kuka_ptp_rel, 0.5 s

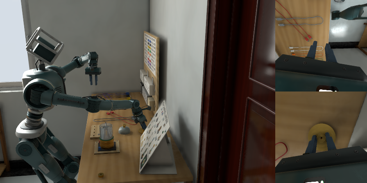R joints 78 7 -91 40 -103 57 19, 684 -72 24, 37 12 -92, 30 -95 0, 28. L joints 108 60 -81 123 112 -106 142, 340 231 281, 0 0 -100, -97 26 0, 27. Torso joints 368. Base. Camera 440 -1783 805, 11 95 -29, 99 -12 -1

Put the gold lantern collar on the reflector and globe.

R: PTP_REL {A1 2.58, A2 2.85, A3 0.28, A4 5.48, A5 0.18, A6 2.70, A7 1.76}
R: GRIP(18.2)
L: PTP_REL {A1 0.03, A2 -0.01, A3 0.01, A4 0.06, A5 0.03, A6 0.00, A7 0.06}
